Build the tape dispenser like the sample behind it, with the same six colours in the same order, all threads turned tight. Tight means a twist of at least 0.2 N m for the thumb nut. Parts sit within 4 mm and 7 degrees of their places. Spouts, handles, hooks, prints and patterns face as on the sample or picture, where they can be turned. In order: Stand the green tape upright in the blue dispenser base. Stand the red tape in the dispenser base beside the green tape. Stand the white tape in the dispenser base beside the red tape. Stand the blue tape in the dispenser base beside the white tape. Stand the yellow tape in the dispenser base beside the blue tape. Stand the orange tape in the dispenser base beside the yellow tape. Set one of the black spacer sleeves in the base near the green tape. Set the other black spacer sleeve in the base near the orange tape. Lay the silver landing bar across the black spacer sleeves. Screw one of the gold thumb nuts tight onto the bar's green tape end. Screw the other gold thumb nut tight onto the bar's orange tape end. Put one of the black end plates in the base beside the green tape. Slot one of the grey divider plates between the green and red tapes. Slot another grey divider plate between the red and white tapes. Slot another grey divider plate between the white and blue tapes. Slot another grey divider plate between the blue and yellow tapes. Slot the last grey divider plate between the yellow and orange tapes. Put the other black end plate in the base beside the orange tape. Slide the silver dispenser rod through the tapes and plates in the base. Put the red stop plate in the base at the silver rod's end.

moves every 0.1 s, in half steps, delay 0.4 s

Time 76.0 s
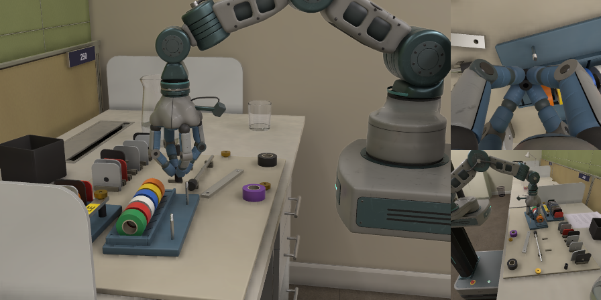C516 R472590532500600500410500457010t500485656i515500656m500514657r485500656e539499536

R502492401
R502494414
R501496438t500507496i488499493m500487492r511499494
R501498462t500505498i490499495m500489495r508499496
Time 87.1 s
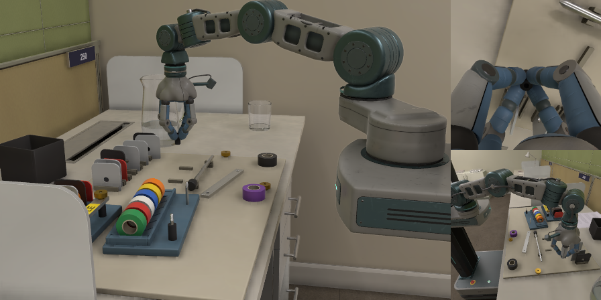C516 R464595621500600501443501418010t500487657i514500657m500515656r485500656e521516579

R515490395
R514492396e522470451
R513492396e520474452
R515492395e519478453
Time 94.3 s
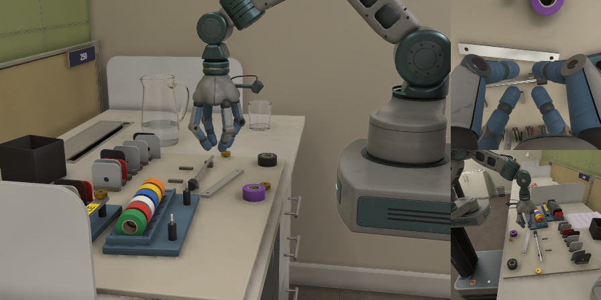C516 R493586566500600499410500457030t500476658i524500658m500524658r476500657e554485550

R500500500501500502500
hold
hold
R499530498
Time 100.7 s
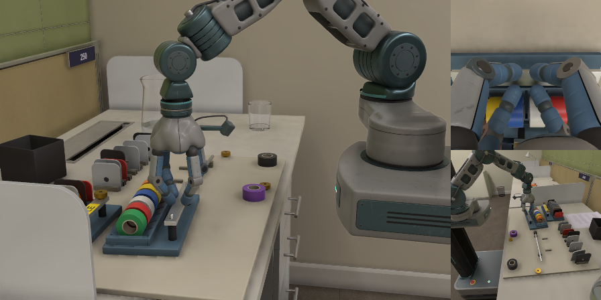C516 R475596509500600500423500436022t500480658i520500658m500521658r479500658e533492527

Rt500508495i488500493m500487493r513500493
Rt500501498i498500497m500497497r503500497
Rt500497499i503500499m500502499r498500499
Rt500496500i504500500m500503500r497500500
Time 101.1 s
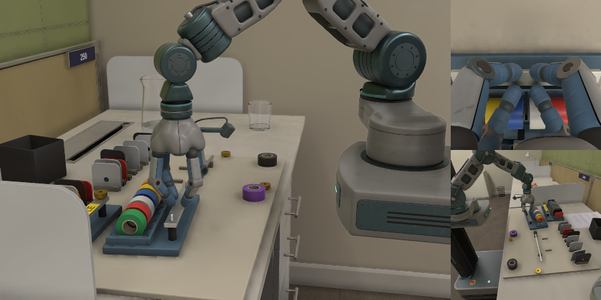C516 R475596509500600500423500436022t500480658i520500658m500521658r479500658e533492527

Rt500496501i504500501
Rt500499501i502500501
hold
hold
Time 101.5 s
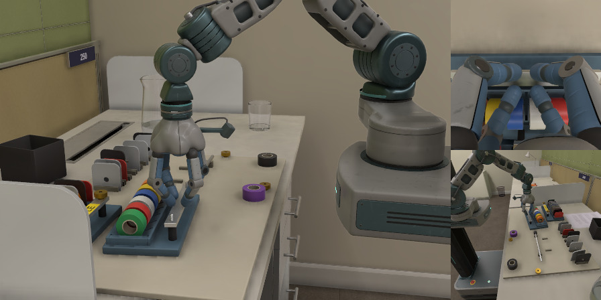C516 R475597509500600500423500436023t500479657i521500657m500521657r479500657e533492527

hold
R512472512500502500500t500496500i503500500m500504500r496500500e523490507
R526448530500506500500
R548456555500510500500
R563484575500514500500
R569498583500516500500
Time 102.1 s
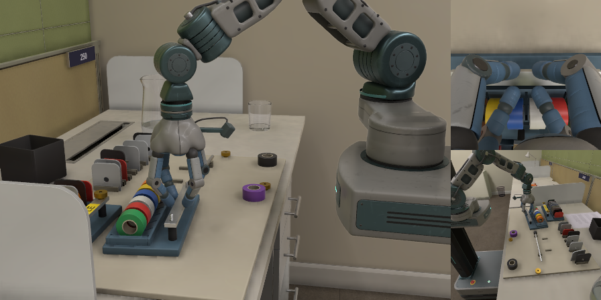C516 R475596509500600500423500436028t500477658i524500658m500524658r476500657e533492527

R573500586500516500500
R573500586501516497500
R574500584501518497500e561484524
R572500584500518500500e562486523
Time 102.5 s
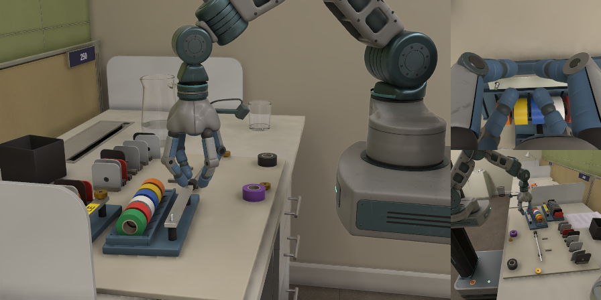C516 R484589519500600500419500441036t500473658i527500658m500527658r473500657e545486532

R574500584500516500500e558486523
R570506585502516499500e548492520
R567514580501516497500
R554536564499514498500
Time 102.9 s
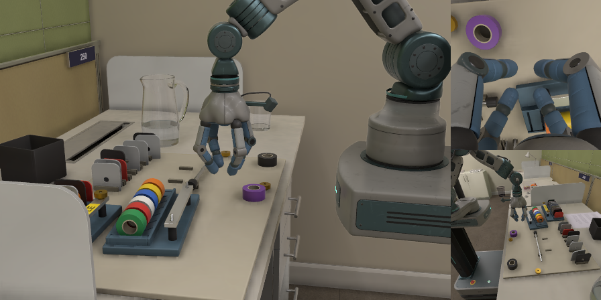C516 R499589537500600500412500452036t500473658i527500658m500527658r472500657e558481538

R536554543500508500500
R522552525502504499500
R513532514
R505514507500502500500
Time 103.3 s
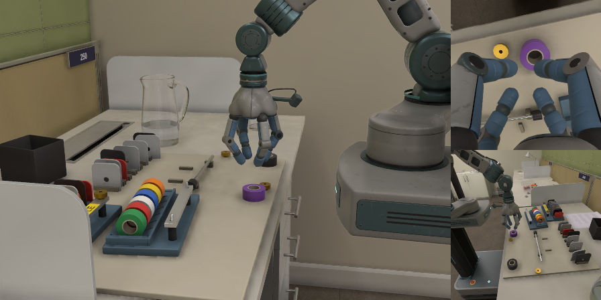C516 R515590555500600500407500463036t500473658i527500658m500527658r472500657e569479543

hold
hold
hold
hold
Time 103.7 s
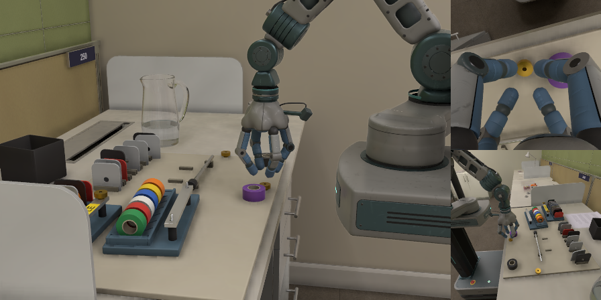C516 R520600562500600500406500466036t500473658i527500658m500527658r472500657e567482547

R500516500
R500534500
R500538500
R500532500
R500522500
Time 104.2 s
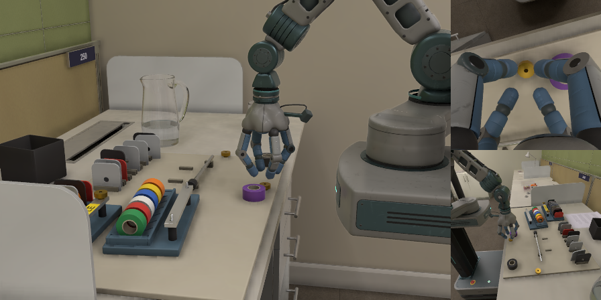C516 R520600562500600500406500467036t500473658i527500658m500527658r472500657e567482547

R500512500
R500504500
hold
hold
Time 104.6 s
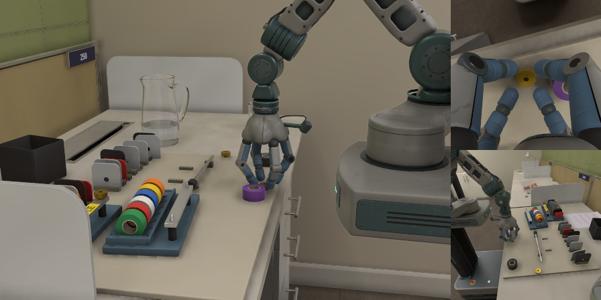C516 R520607562500600500406500467036t500473658i527500658m500527658r472500657e563485548

Rt500506500i494500500m500495500r505500500
hold
Rt500506500i494500500m500495500r505500500
Rt500504500i496500500m500495500r505500500
Rt500504498i494500498m500494498r505500498
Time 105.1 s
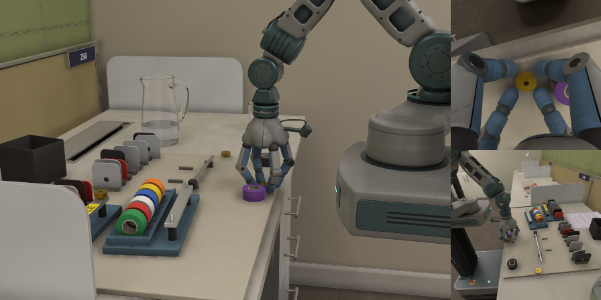C516 R520609562500600500406500467036t500473658i527500658m500527658r472500657e562486549

Rt500507496i490500495m500490495r509500495
Rt500507496i489500494m500489494r510500495
Rm500490495
Rt500507497i488500494m500488494r511500495
